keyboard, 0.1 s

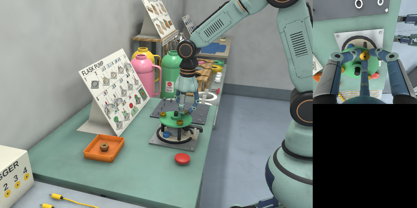R 121 465 973, -1 100 0, 62 1 -79, 24, tips 0 -19 147, 17 10 147, -18 10 148. Base. Camera 568, 1 41 91, 100 -1 0

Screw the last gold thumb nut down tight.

> e10 x15 thumb 0 1 -1 middle 4 -2 -1
